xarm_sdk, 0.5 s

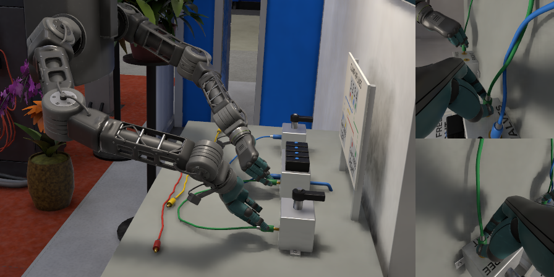R 683 -468 892, 84 -14 -53, -21 82 -54, 3, tips 14 33 124, 16 59 126, 7 45 63, -10 43 56. L 661 -197 895, 77 3 -63, -1 100 4, 2, tips 15 -35 124, 16 -59 125, 6 -45 62, -10 -43 56. Base. Camera 816 -1644 1518, -21 92 -33, 97 24 3
right.set_servo_cartesian([683.1, -468.3, 892.3, -134.5, 40.8, -131.9])
right.set_gripper_position(30)
right.move_thumb(14.0, 33.4, 123.9)
right.move_index(16.0, 58.7, 125.6)
right.move_middle(6.6, 44.9, 62.7)
right.move_ring(-10.1, 42.9, 55.7)
left.set_servo_cartesian([661.2, -196.6, 895.1, 176.7, 50.5, 178.3])
left.set_gripper_position(20)
left.move_thumb(15.2, -34.6, 124.2)
left.move_index(15.8, -58.7, 124.7)
left.move_middle(6.4, -45.0, 62.3)
left.move_ring(-9.9, -43.5, 55.7)
base.move(0.0, 0.0, 0.0)

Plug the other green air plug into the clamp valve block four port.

right.set_servo_cartesian([686.9, -466.5, 893.8, -134.6, 40.6, -133.5])
right.set_gripper_position(0)
right.move_thumb(16.0, 47.5, 119.0)
right.move_index(17.9, 44.7, 120.8)
right.move_middle(6.6, 45.0, 62.7)
right.move_ring(-10.1, 42.9, 55.6)
left.set_servo_cartesian([662.5, -196.7, 895.5, 176.7, 50.6, 178.3])
left.set_gripper_position(2)
left.move_thumb(17.9, -65.7, 110.2)
left.move_index(22.4, -29.2, 109.0)
left.move_middle(6.4, -45.1, 62.3)
left.move_ring(-9.9, -43.6, 55.7)
base.move(-0.1, 0.0, 0.0)
